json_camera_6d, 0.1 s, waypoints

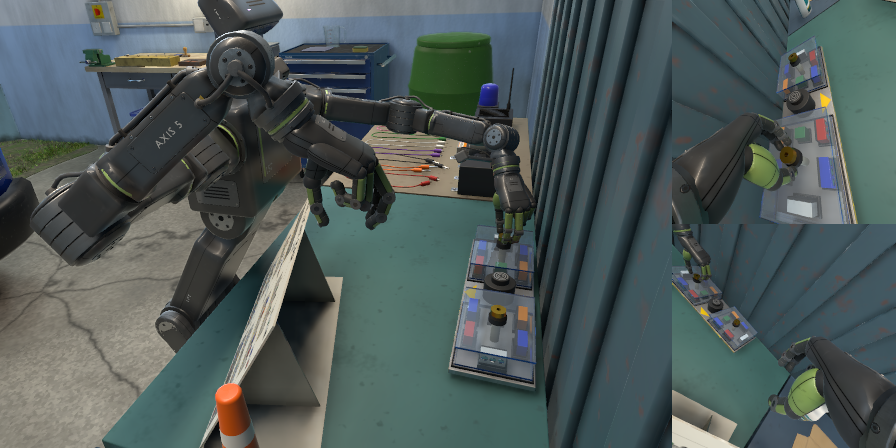R 14 -10 598, 5 88 48, 100 -2 -7, 46, tips 15 16 124, 24 77 126, 6 77 125, -10 40 66, -21 39 59. L 395 23 1093, 6 87 48, -11 -48 87, 32, tips 14 -24 125, 24 -70 126, 6 -70 125, -10 -42 57, -22 -41 52. Base. Camera 660, -5 -88 -48
{"right": {"position": [0.014, -0.010, 0.598], "rotation": [0.056, -0.477, 0.877, 0.997, -0.019, -0.074], "gripper": 0.046, "thumb": [0.015, 0.016, 0.124], "index": [0.024, 0.077, 0.126], "middle": [0.006, 0.077, 0.125], "ring": [-0.010, 0.040, 0.066], "little": [-0.021, 0.039, 0.059]}, "left": {"position": [0.395, 0.023, 1.093], "rotation": [-0.993, 0.102, -0.066, -0.107, -0.477, 0.873], "gripper": 0.032, "thumb": [0.014, -0.024, 0.125], "index": [0.024, -0.070, 0.126], "middle": [0.006, -0.070, 0.125], "ring": [-0.010, -0.042, 0.057], "little": [-0.022, -0.041, 0.052]}, "base": [0.000, 0.000, 0.000]}

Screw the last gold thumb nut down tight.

{"right": {"position": [0.015, -0.010, 0.597], "rotation": [0.056, -0.477, 0.877, 0.997, -0.020, -0.074], "gripper": 0.047, "thumb": [0.015, 0.016, 0.124], "index": [0.024, 0.077, 0.126], "middle": [0.007, 0.078, 0.125], "ring": [-0.010, 0.040, 0.066], "little": [-0.021, 0.039, 0.060]}, "left": {"position": [0.395, 0.023, 1.091], "rotation": [-0.840, 0.298, -0.453, -0.539, -0.376, 0.754], "gripper": 0.033, "thumb": [0.015, -0.023, 0.125], "index": [0.024, -0.071, 0.126], "middle": [0.006, -0.071, 0.125], "ring": [-0.009, -0.040, 0.062], "little": [-0.021, -0.039, 0.059]}, "base": [0.000, 0.000, 0.000]}
